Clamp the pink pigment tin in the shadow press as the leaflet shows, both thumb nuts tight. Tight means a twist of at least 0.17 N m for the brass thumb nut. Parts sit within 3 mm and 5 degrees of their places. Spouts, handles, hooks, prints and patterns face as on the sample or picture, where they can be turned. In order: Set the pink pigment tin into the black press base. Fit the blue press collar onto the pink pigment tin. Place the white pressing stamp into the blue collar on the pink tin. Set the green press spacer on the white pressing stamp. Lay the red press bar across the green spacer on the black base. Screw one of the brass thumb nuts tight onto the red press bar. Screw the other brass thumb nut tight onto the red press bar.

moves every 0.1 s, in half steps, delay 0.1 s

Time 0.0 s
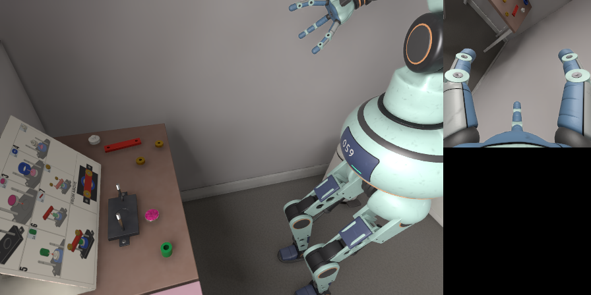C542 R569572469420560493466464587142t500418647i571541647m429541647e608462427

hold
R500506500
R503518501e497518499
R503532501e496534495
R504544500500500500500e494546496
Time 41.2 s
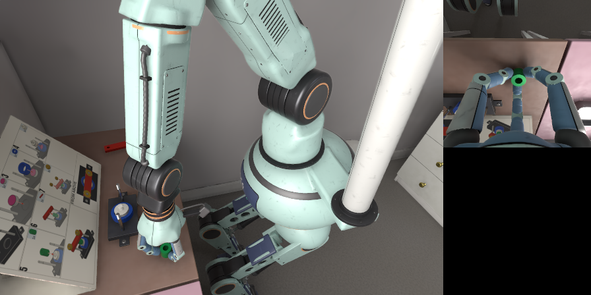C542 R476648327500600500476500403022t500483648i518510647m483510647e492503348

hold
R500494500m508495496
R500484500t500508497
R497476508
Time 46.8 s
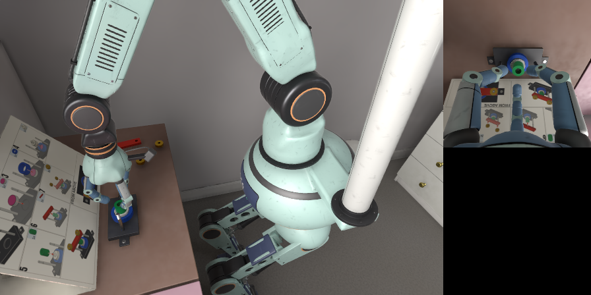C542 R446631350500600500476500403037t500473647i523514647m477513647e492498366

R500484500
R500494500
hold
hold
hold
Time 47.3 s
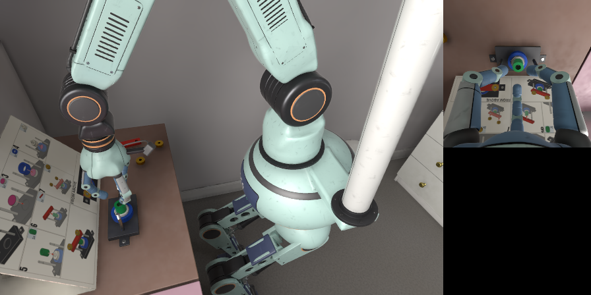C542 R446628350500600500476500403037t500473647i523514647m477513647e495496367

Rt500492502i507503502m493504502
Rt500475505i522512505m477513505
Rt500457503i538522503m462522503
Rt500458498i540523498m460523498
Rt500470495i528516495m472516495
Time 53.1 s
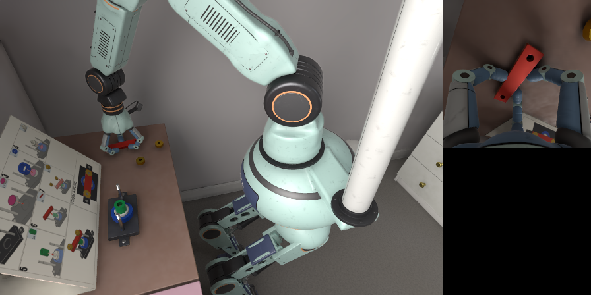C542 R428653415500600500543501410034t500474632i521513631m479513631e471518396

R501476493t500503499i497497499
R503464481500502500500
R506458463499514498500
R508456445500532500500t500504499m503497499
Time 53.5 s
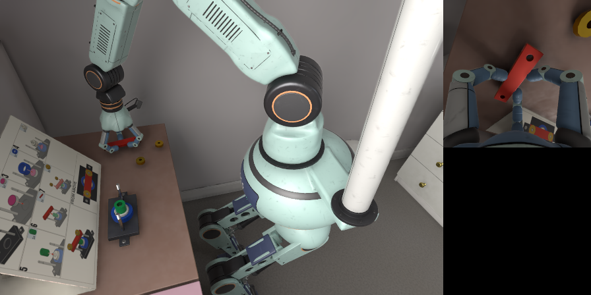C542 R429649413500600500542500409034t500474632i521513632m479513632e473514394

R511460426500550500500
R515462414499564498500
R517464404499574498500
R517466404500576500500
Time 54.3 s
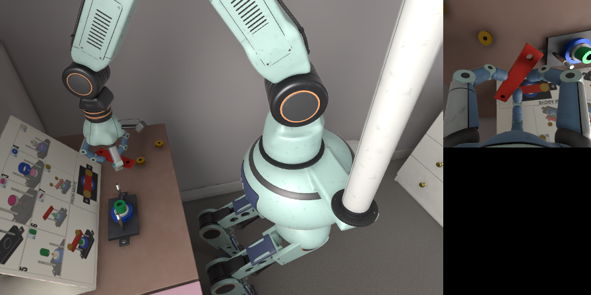C542 R435633378500600500454500411034t500475633i521513632m479513632e487501376

R516468407498574501500
R514470412498572501500
R512478424499560498500
R510492440499542498500
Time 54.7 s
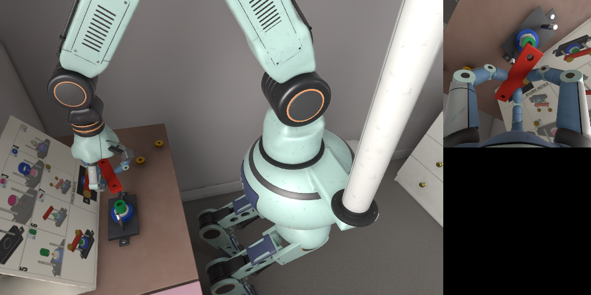C542 R438626358499600501414500450034t500475633i521513632m479513632e493497369

R507508454498526501500
R506520467498514501500
R504528479499506498500
R503530490
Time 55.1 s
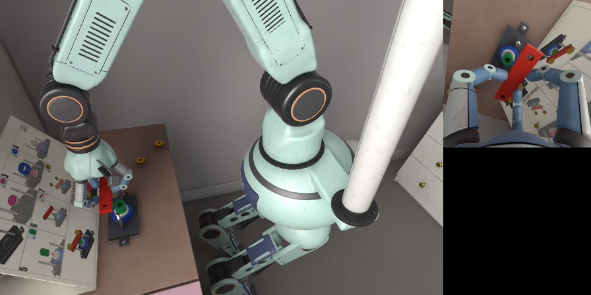C542 R440627346500600500404500471034t500475633i521513632m479513632e491499365

R500524496498500501500
R499512498
hold
hold
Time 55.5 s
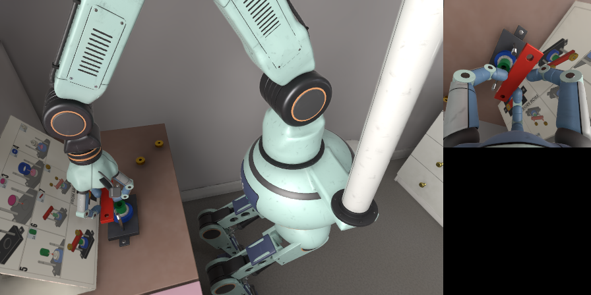C542 R440632345500600500404500471034t500475633i521513632m479513632e489500364

hold
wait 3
R507500508500502500500
R515500515
R518500518
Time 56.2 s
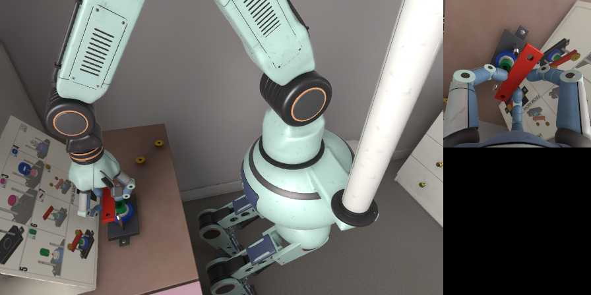C542 R441632347500600500404500472034t500475633i521513632m479513632e490500364

R515500515
R509502511502502499500
R505504507
R503506503
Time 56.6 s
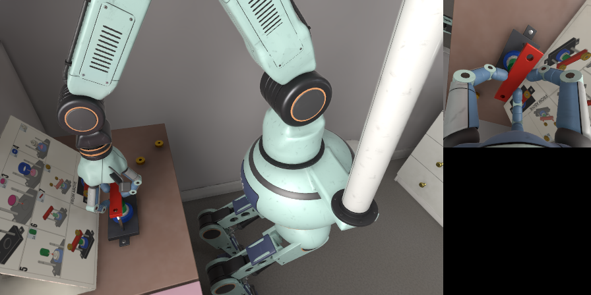C542 R444632349500600500404500473034t500475633i521513632m479513632e491499365

R500506500
R500506500
R500506500
hold
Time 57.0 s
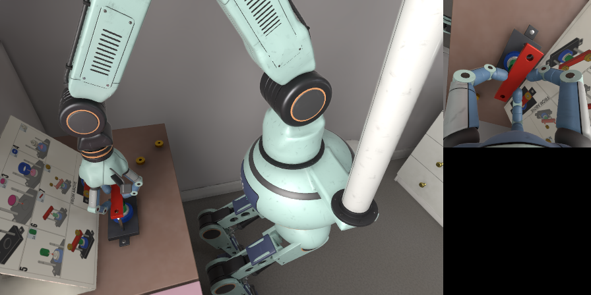C542 R444633350500600500404500473034t500475633i521513632m479513632e490499365

hold
Rt500504498i498497499m502497499
hold
R500500500
R500506500
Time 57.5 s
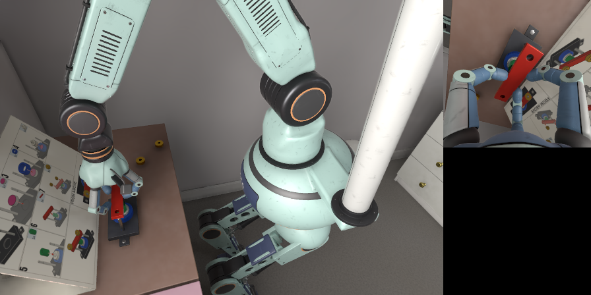C542 R444634350500600500404500473034t500475633i521513632m479513632e490500365

R500512500
R500514500
R500512500
R500512500
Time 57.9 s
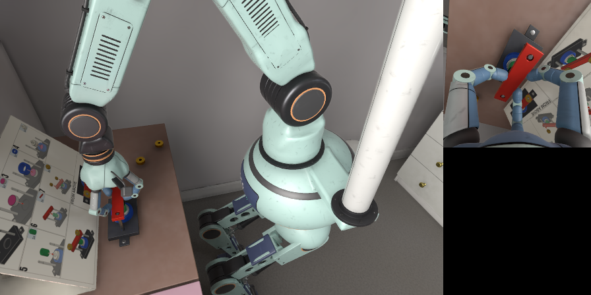C542 R444636350500600500404500473034t500475633i521513632m479513632e489501365

R500510500
R500510500
R500508500
R500506500
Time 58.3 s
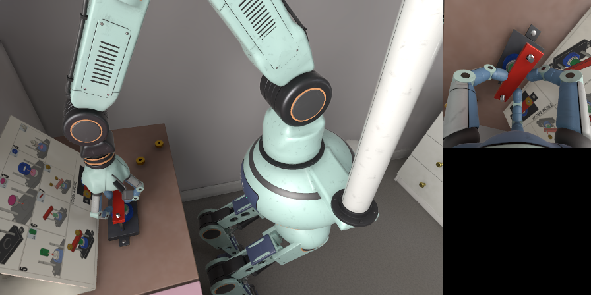C542 R444638350500600500404500473034t500475633i521513632m479513632e487502364

hold
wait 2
Rt500502500i500498501m500498501
Rt500491509i510504510m489504510
Rt500467516i529516516m470516516
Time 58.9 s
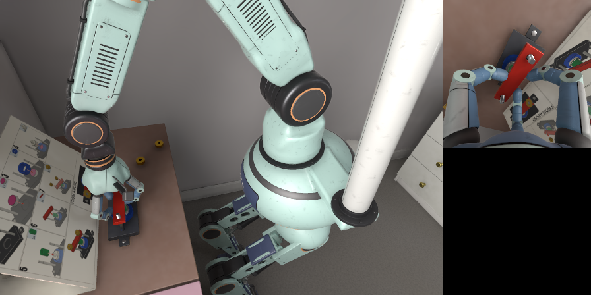C542 R444639350500600500404500473034t500475633i522513633m479513633e486503364

Rt500451513i541524513m458524513
Rt500460505i538523504m462523504
Rt500474498
Rt500488497i511507497m489507497
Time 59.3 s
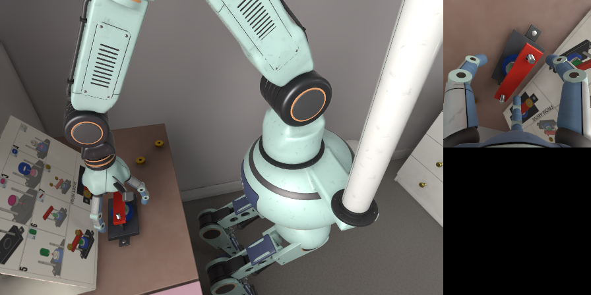C542 R444639350500600500404500473123t500430649i560534649m440534649e486503364

Rt500496499i504503499
Rt500499500
Rt500499500
hold
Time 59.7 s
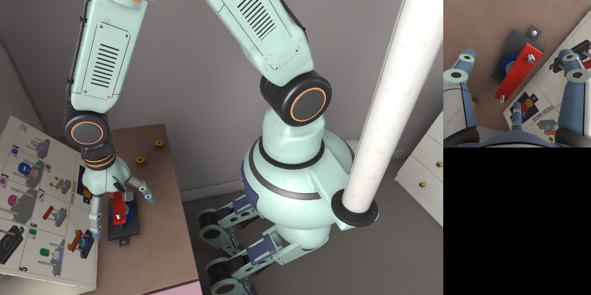C542 R444639350500600500404500473142t500419647i571541646m429541646e486503364

R500498500t500511500i491494500m510494500
R500492500t500512500i490494500m511494500
R500486500t500511500i491494500m510494500
R501478502t500507499i491495499m510495499
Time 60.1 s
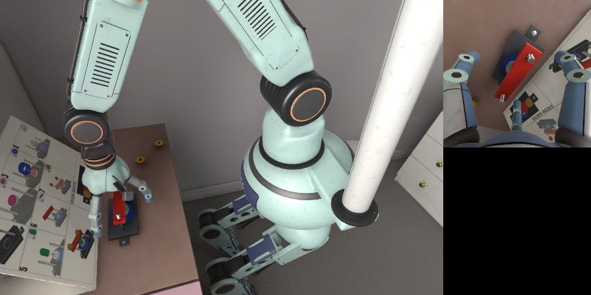C542 R444638350500600500404500473130t500427647i563537647m437536647e487502364

R500472506t500506500i491494500m510494500
R502466514t500505500i490494500m510494500
R502468525500496500500t500506500i490494500m511494500
R501474539500492500500t500507500i490494500m511494500
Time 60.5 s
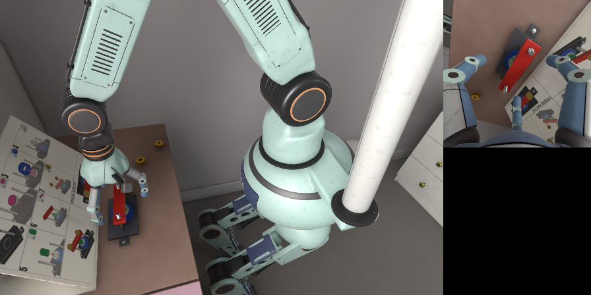C542 R444633351500600500404500473107t500436647i553530647m448530647e491499366

R500482548500482500500t500508500i490494500m511494500
R502492551500466500500t500508500i490494500m510494500
R503500549500458500500t500508500i490494500m510494500
R500506548500454500500t500509500i489494500m510494500
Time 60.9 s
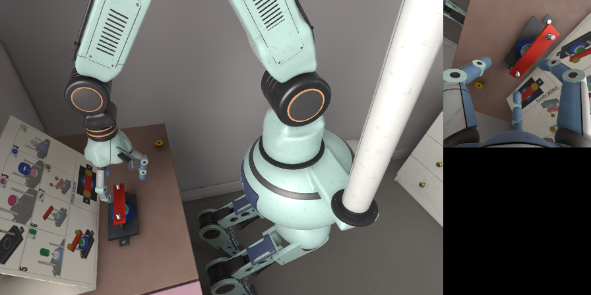C542 R444629361500600500409500459082t500445647i541523647m461523647e494496370

R500508548500452500500t500509500i489494500m510494500
R503508549502452499500t500511500i489494500m510494500
R503506549502452499500t500512500i495497500m504497500
R502506547500454500500t500513500i495497500m504498500
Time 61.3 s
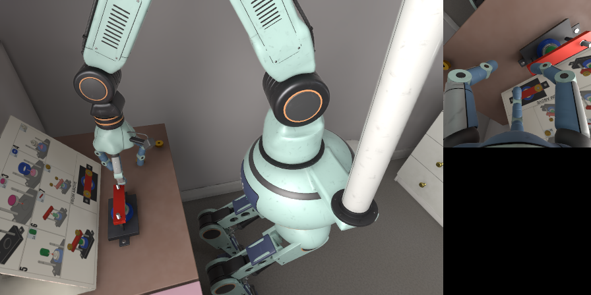C542 R445630371500600500429500430056t500456647i528516647m473516647e494496374

R502508547500454500500t500513500m502499500
R502508547500452500500t500503499i494497499m506497499
R502508547501452502500t500504500i499500500m501499500
R502508547501452502500
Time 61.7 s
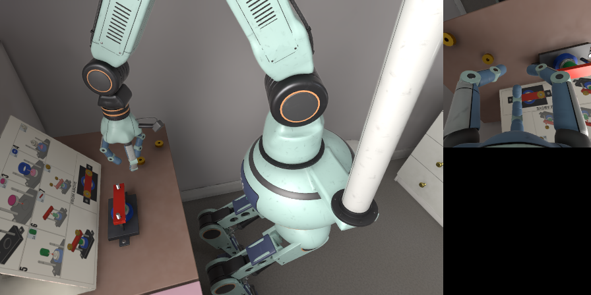C542 R445631381500600499457500410040t500470647i523513647m477513646e492496378

R502510547502454499500
R502514547502452499500t500502500m499501500
R501518545500456500500
R501522539501462502500
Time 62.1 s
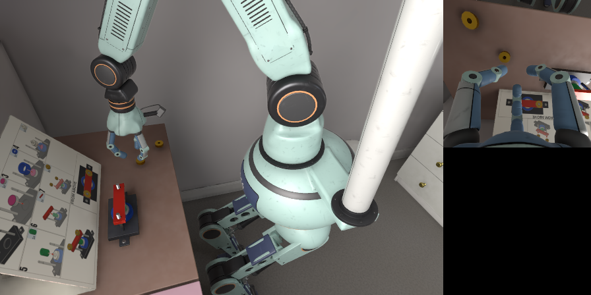C542 R446634393500600500496500400038t500473647i523514647m477513646e489498383

R501524530501472502500
R502526521500484500500
R500524511502492499500
R500518504
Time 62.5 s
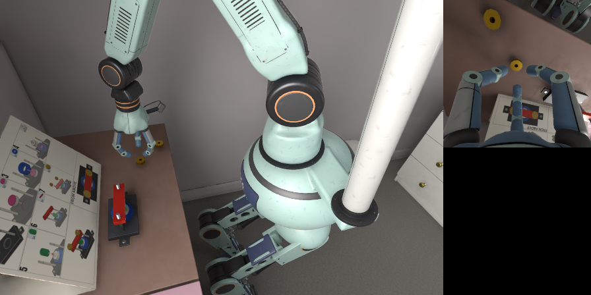C542 R446639398500600499513499401038t500473647i523514647m477514646e486501385

R500510500
hold
R500502500
hold
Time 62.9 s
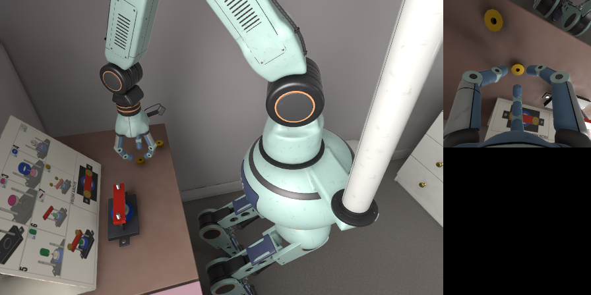C542 R446642399500600500514500401038t500473647i523514647m477514646e484502386

hold
hold
R500512500
R500522500
R499528498
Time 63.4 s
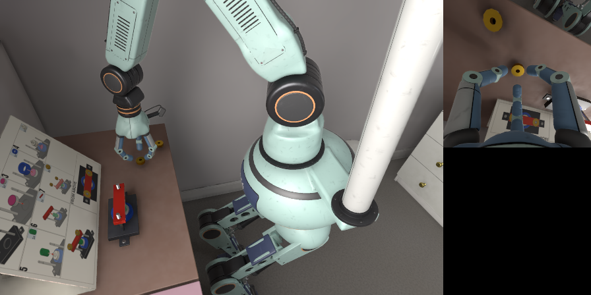C542 R446643399500600500514500401038t500473647i523514647m477514646e483503386

R499528498
R500522500
R502516499
R500508500
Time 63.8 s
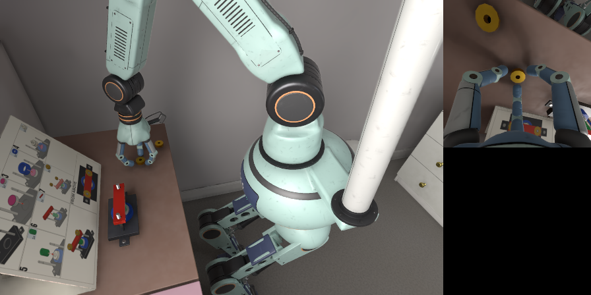C542 R446649399500600500514500401038t500473647i523514647m477514646e479507386

hold
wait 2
Rt500506500i495497500m504498500
hold
Rt500506500m504498500
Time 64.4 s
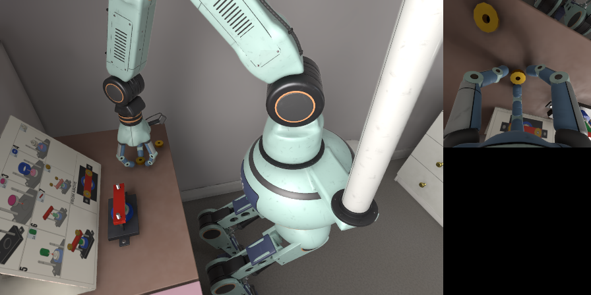C542 R446649399500600500514500401034t500476647i521513647m478513646e479507386

Rt500506500i495497500m504497500
Rt500506500i495497500m504497500
Rt500506500i495497500m504497500
Rt500502499i498498499m501499500
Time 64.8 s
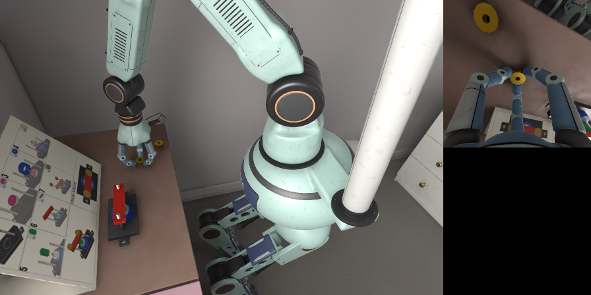C542 R446649399500600500514500401023t500482648i517510648m482510647e479507386

R500502500t500505497i493495496m506497497
Rt500509495i488492493m511494494
Rt500511494i486492492m513493493
R500494500t500511495i487492493
R501484497m511494494
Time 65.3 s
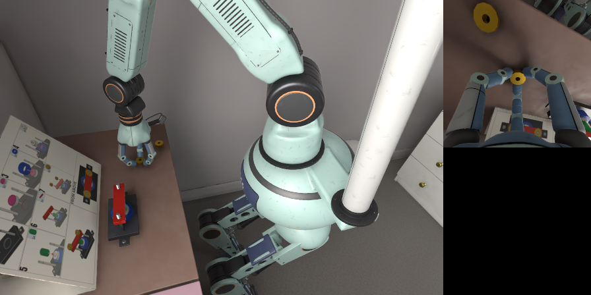C542 R446649399500600500514500401021t500483647i516510647m483510646e479507386

R500470489500492500500t500510496
R498454475500478500500
R496446458500458500500
R494444444498432501500
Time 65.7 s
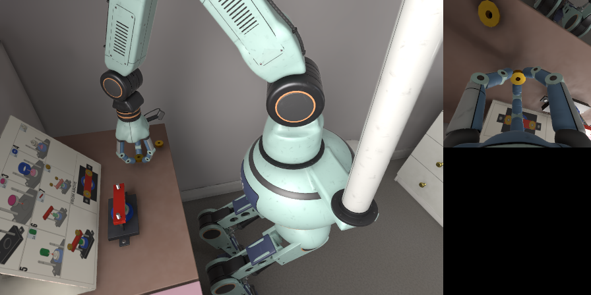C542 R446643396500600500522500402021t500483647i516510647m483509646e483503384

R492450434498414501500
R494456431500412500500
R495456429500410500500
R495458429499412498500
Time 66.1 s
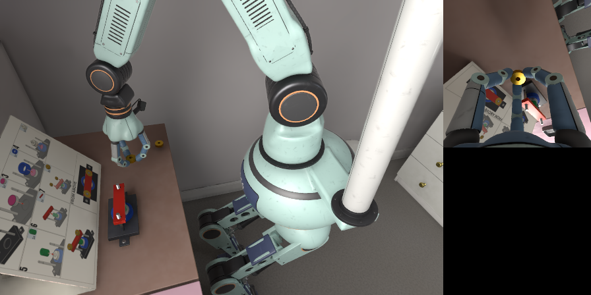C542 R444631381500600500577501437021t500483647i516510647m483509646e493496377

R493460429499416498500
R492462428498420501500
R494472438498440501500
R497490456500470500500
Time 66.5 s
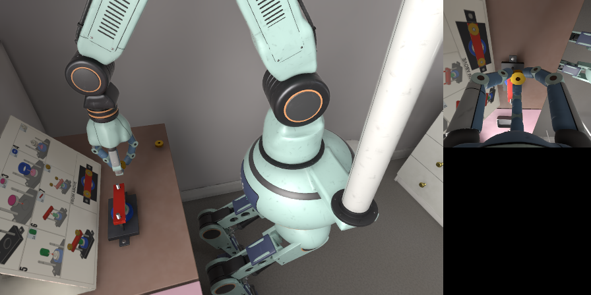C542 R443623367500600500599500487021t500483647i516510647m483509646e497494373

R498500475500490500500
R498502490
R499500498497500499500i487491493m511495495
hold
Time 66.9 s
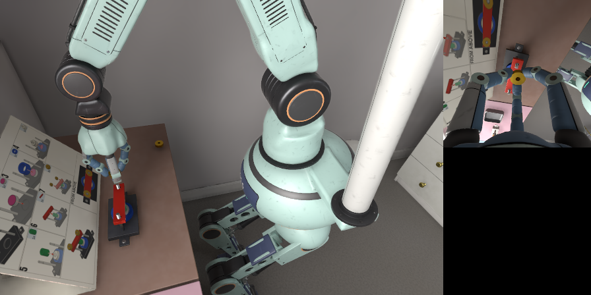C542 R442622361500600501600500501021t500483647i516510647m483509646e498494371

hold
hold
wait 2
R498510501
R497522499
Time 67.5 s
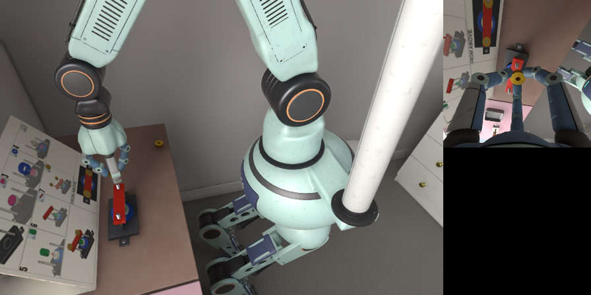C542 R442622361500600500600500501021t500483647i517510647m483510646e498494371

R497528499
R500528500
R501522502
R500514500
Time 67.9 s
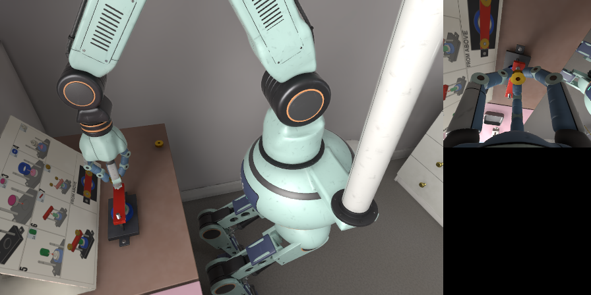C542 R442628360500600500600500501021t500483647i517510647m483510646e494496370

R500508500
R500506500
R500504500
hold
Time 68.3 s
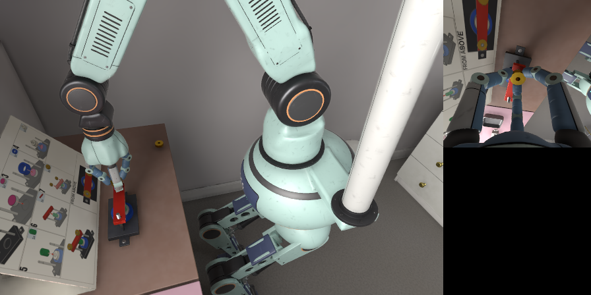C542 R442630360500600500600500501021t500483647i517510647m483510646e492497370

hold
hold
R500504500
R500508500
R500510500
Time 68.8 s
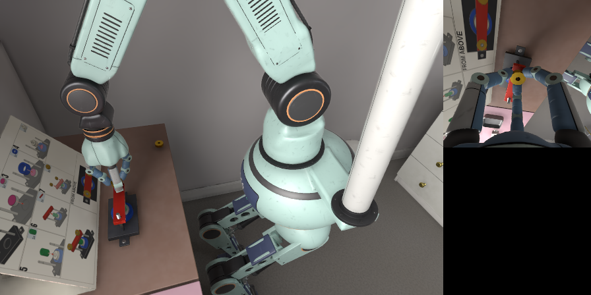C542 R442631360500600500600500501021t500483647i517510647m483510646e492498370

R500508500501508502500
R501506502501544502500
R501502502500582500500
R501500502499604498500
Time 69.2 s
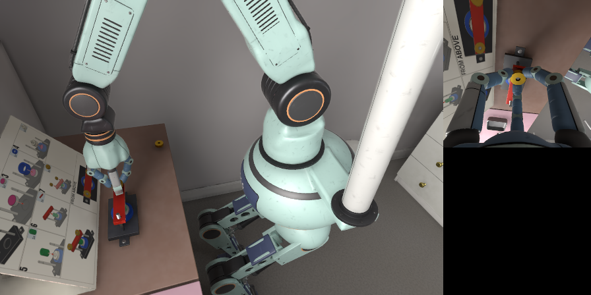C542 R442632360499600500599501488021t500483647i516510647m483510646e491498370

R501500502499606498500
R503500501500606500500
R503500501502606499500
R503500501502608499500
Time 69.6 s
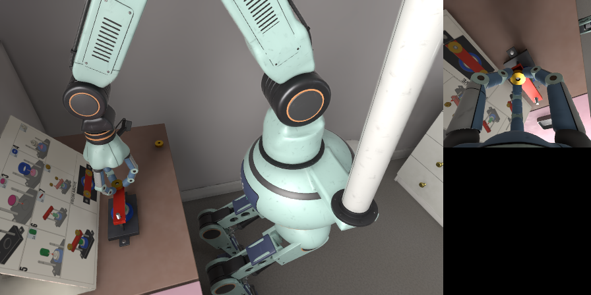C542 R442632361500600500562500422021t500483647i516510647m483510646e491498370

R502500499500608500500
R504500498500606500500
R502500499500606500500
R501500497500606500500
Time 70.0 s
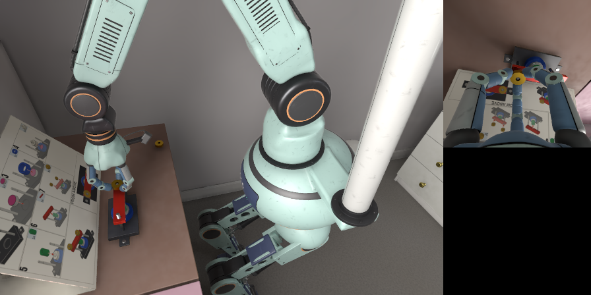C542 R442632361500600500487500401021t500483647i516510647m483510646e491498370

R501500497500608500500
R501500497500606500500
R501500497498606501500
R498500496498608501500
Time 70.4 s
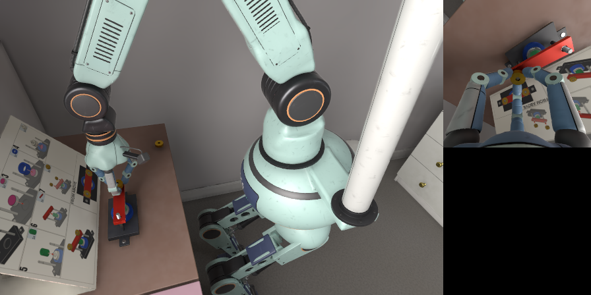C542 R443632361500600501421500439021t500483647i516510647m483510646e491498370

R498500496500606500500
R498500496500606500500
R498500496500606500500
R497500497500606500500
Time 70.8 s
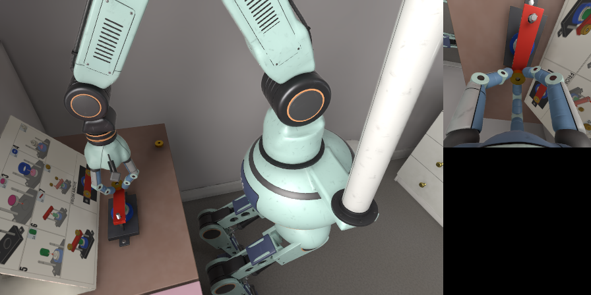C542 R443632360500600500401500514021t500483647i516510647m483510646e491498369

R497500497500606500500
R496500500500606500500
R496500500500606500500
R496500500500606500500
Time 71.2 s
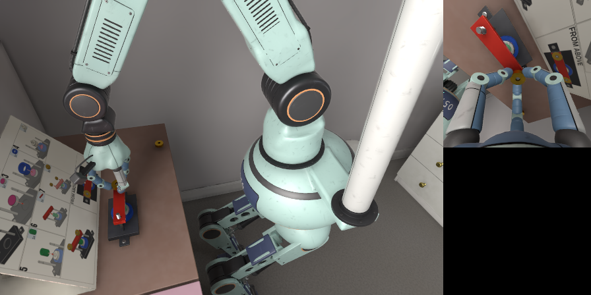C542 R443632360500600500440500580021t500483647i516510647m483510646e490499369

R496500500501606502500
R496500502501606502500
R496500502500606500500
R496500502500606500500
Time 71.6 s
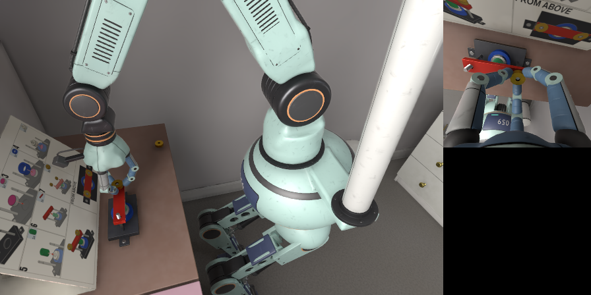C542 R442632360500600500515500599021t500483647i516510647m483510646e490499369

R496500502500606500500
R497500503500606500500
R499500503500600500500
R499500503502562499500
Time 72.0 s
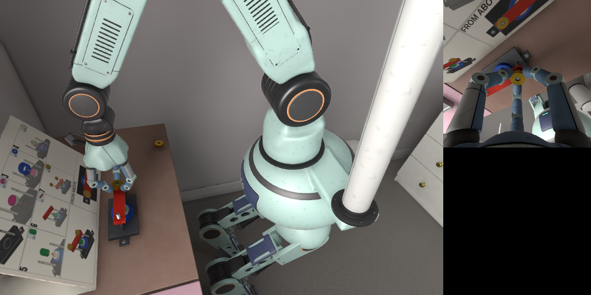C542 R442632360500600500586500551021t500483647i516510647m483510646e490499370

hold
R499500503500504500500
hold
hold
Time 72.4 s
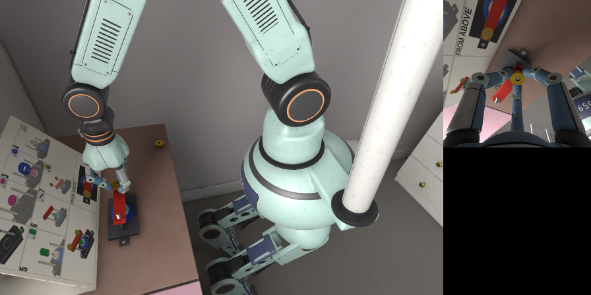C542 R442633360500600500594500533021t500483647i516510647m483510646e490499370

Rt500508497i490494495m509496497
Rt500503499i496498499m503499499
Rt500499500i501500500m499500500
Rt500497500i503501500m498501500
